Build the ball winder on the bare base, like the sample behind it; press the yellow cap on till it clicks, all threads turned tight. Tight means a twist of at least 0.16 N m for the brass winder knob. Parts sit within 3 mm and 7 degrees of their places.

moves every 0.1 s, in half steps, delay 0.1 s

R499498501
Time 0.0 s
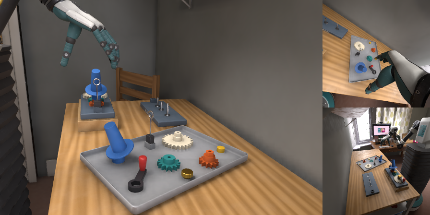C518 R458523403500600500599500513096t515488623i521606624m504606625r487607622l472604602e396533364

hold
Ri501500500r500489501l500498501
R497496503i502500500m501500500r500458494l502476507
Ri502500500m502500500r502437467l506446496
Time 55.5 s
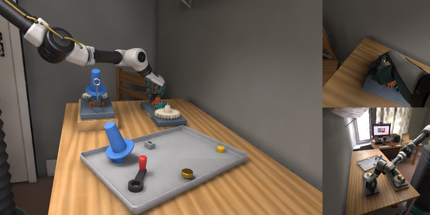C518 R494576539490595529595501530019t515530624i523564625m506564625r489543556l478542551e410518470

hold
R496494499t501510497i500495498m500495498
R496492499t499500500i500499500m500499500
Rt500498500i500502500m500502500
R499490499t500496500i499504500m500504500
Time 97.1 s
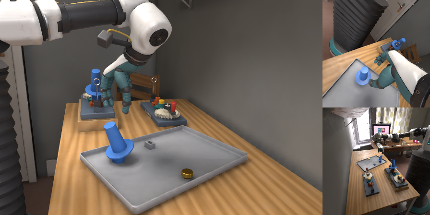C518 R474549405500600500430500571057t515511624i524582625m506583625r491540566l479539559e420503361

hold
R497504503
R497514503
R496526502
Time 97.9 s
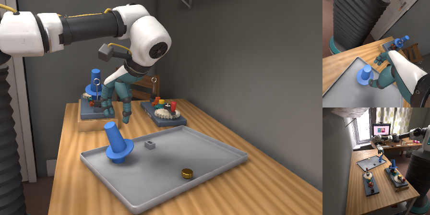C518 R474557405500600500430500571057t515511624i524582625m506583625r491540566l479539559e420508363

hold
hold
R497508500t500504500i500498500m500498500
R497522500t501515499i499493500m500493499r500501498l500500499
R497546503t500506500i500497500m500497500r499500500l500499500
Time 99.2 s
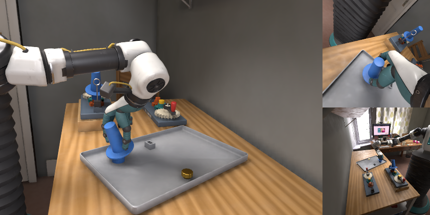C518 R474575406500600500430501571050t515515624i523579625m506579625r490540566l478539560e418520370

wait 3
Rt500506500i500494500m500494500
R497498500t500512500i500488500m500488500
Rt500512500i500488500m500488500
Rt500511500i500488500m500488500
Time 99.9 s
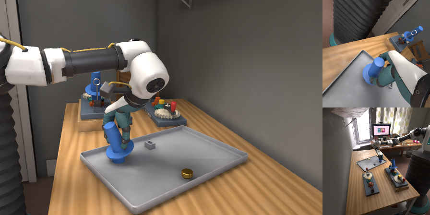C518 R474575406500600500430501571034t515521625i524570626m506571626r490540566l478539560e418520369

Rt501507498i500498499m500497498
Rt502521494i499493497m500492496r500501498l501500498
Rt503534488i498487495m499487493r500500497l501500497
R499494501t503534487i498484495m499484493r500500497
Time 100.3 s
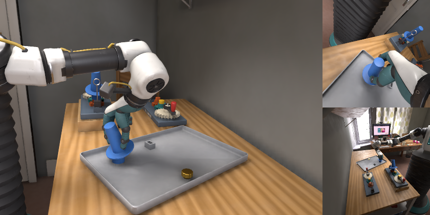C518 R474575405500600500430501571032t515523624i524570625m506570625r490540564l479539558e418520369

R497482503t503535487i497481495m499481493r500500497l501500497
R497470503r500500497
R498458509500504500500r500500497l501500498
R501454520500510500500m500482493r500500497l500500498
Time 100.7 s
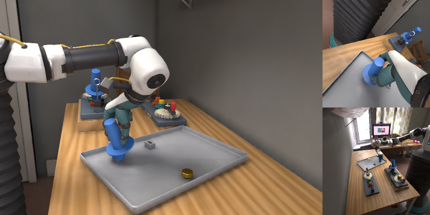C518 R474571406500600500430501572031t515523624i523569626m505570625r490540561l479539555e418517368

R506464544500520500500
R512478567500532500500r500501497l500500498
R517484591500542500500
R519484604501550499500
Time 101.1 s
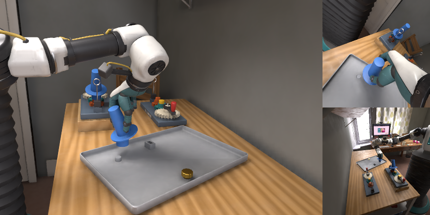C518 R476566418500600499446501584031t515523624i523569626m505570625r490540557l479539553e419519370

R522482612501554499500r500501499l500501499
R521482611501554499500
R522482612501554499500
R522482612501554499500r499502499l500501499
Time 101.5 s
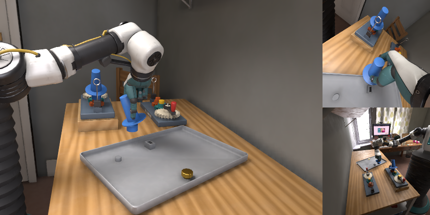C518 R481563440500600500480500598031t515523624i523569626m505570625r490541557l478540552e420529382

R522484609500552500500
R521484611500554500500
R521482611499554499500
R519482610500554497500
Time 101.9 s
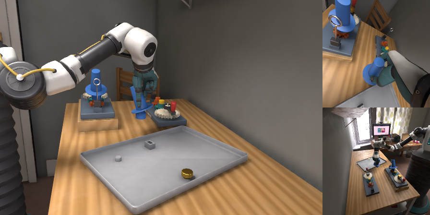C518 R486560462499600500517501599031t515523624i523569626m505570625r490543556l478541551e419539404

R521482611500554497500
R522484609500554497500
R522484609499554499500
R521484611499554499500
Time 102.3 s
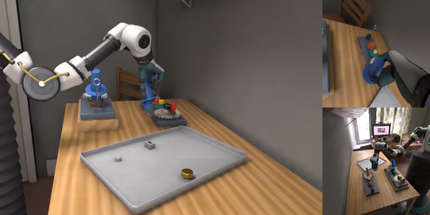C518 R491557485500600500552500585031t515523624i523569626m505570625r490543556l478541551e415542432

R519484610499554499500
R520484608499552499500
R519484607499552499500t502535487l500501500
R517486600499548499500
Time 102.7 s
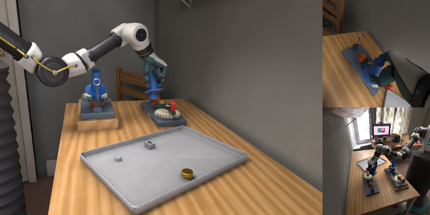C518 R496554507499600500580501561031t515523624i523569626m505570625r490543556l478541551e411533457

R515488587500542497500
R513492572500536497500
R508502551499526499500
R504514534499518499500
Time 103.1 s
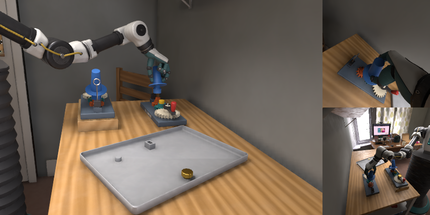C518 R498553522500600500592500539031t514523624i523569626m505570625r490543556l478542551e411522469

R502520515
R500520506
R497512500
hold
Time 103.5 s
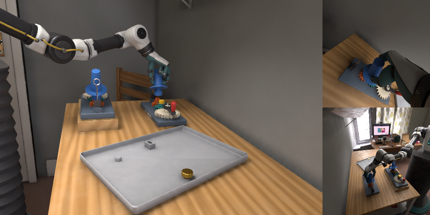C518 R499557524500600499594500535031t514523624i523569626m505570625r490543556l478542551e411520470

hold
hold
R497496500
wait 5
R497496497
hold
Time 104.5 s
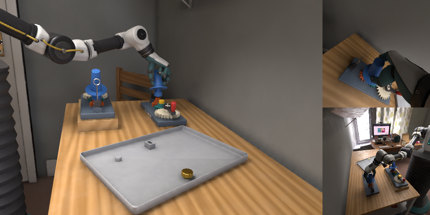C518 R499557524500600499594500535031t514523624i523569626m505570625r490543556l478542551e411520470

hold
hold
R502498504497502506500
R506500508493502510500
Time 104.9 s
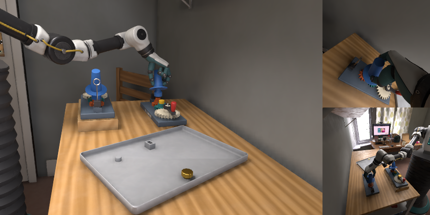C518 R499558524499600499594501535031t514523624i523569626m505570625r490543556l478542551e412519470

R512500514489500512500
R509502511489500512500
R503500506492500509500
R496502499
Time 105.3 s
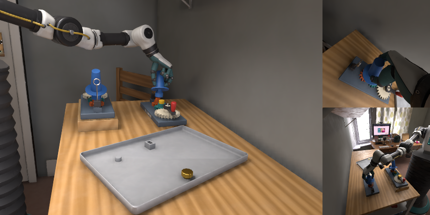C518 R502559526491599492593511534031t514523624i523569626m505570625r490543556l478542551e418501474

R493502496
R493500493
R491498495
R491498495
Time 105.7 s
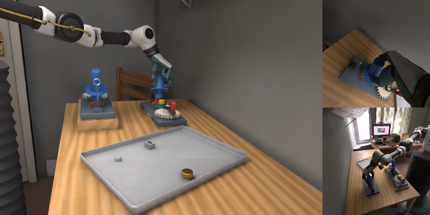C518 R501560525491599492593512534031t514523624i523569626m505570625r490543556l478542551e418504473

R491498495503500497500
R491500495505500494500
R490502493509500490500
R488502492512500487500
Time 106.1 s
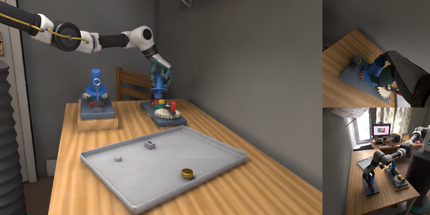C518 R500560525495600496594507535031t514523624i523569626m505570625r490543556l478542551e415513471

R488502492511500488500
hold
hold
hold
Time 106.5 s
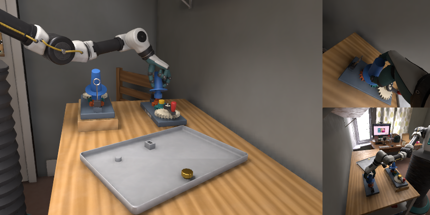C518 R499560524500600501594500535031t514523624i523569626m505570625r490543556l478542551e411521469

R497498500
R497494500497498500500
R496490502
R496488502
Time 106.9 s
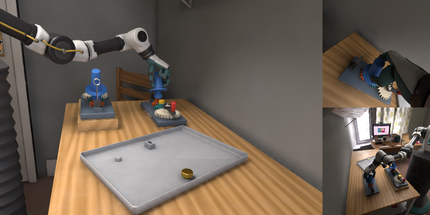C518 R499559524500600499593501535031t514523624i523569626m505570625r490543556l478542551e412520470

R496488502499500499500
hold
hold
hold
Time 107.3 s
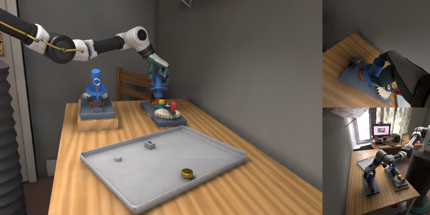C518 R499558524500600498593501535031t514523624i523569626m505570625r490543556l478542551e411520470

hold
hold
R497496500
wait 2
R502498504496500504500
R506498508493500510500
R510496512492500512500
R509498511492500512500
